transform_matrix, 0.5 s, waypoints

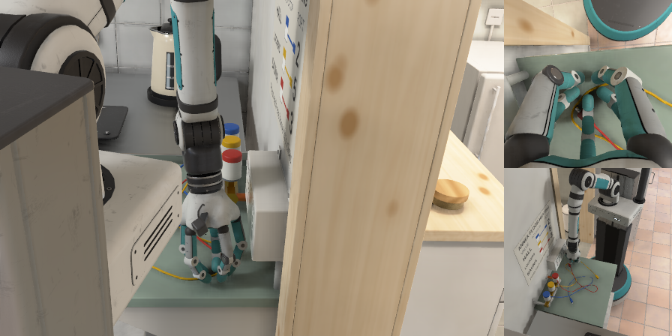R 415 -77 19, -19 -19 -96, 66 70 -27, 27, tips 0 -21 146, 20 -7 147, 13 17 146, -12 17 146, -20 -7 147. Base. Camera -324 -282 625, 87 18 -46, 23 -97 6
matrix: -0.726 0.661 -0.187 0.415 0.687 0.701 -0.190 -0.077 0.006 -0.267 -0.964 0.019; gripper: 0.027; thumb: 0.000 -0.021 0.146; index: 0.020 -0.007 0.147; middle: 0.013 0.017 0.146; ring: -0.012 0.017 0.146; little: -0.020 -0.007 0.147
base: 0.000 0.000 0.000

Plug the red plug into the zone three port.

matrix: -0.770 0.614 -0.174 0.434 0.638 0.743 -0.203 -0.069 0.005 -0.267 -0.964 0.039; thumb: 0.000 -0.022 0.147; index: 0.021 -0.007 0.147; middle: 0.013 0.018 0.147; ring: -0.013 0.017 0.147
